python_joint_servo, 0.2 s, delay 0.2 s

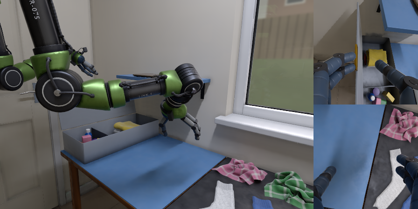R joints 34 3 97 39 -110 39, 491 -379 202, 44 0 -90, 28 -95 14, 109, tips 0 -64 145, 12 63 147, -12 63 146. L joints 27 -1 123 65 -101 67, 535 263 393, 70 -18 -69, -13 -98 12, 35, tips 0 25 145, 12 -26 146, -12 -26 146. Torso joints 803. Base. Camera -89 -759 467, 74 64 -22, 66 -76 1
right.servo_j([0.597, 0.050, 1.690, 0.684, -1.920, 0.680])
right.gripper.move(0.109)
right.move_thumb(0.000, -0.064, 0.145)
right.move_index(0.012, 0.063, 0.147)
right.move_middle(-0.012, 0.063, 0.146)
left.servo_j([0.463, -0.020, 2.149, 1.137, -1.756, 1.177])
left.gripper.move(0.035)
left.move_thumb(0.000, 0.025, 0.145)
left.move_index(0.012, -0.026, 0.146)
left.move_middle(-0.012, -0.026, 0.146)
torso.move(0.803)
base.move(0.000, 0.000, 0.000)

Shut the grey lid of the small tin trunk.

right.gripper.move(0.110)
left.servo_j([0.484, -0.017, 1.970, 1.175, -1.592, 1.100])
left.gripper.move(0.036)
left.move_thumb(0.000, 0.026, 0.145)
left.move_index(0.012, -0.026, 0.147)
left.move_middle(-0.012, -0.026, 0.147)
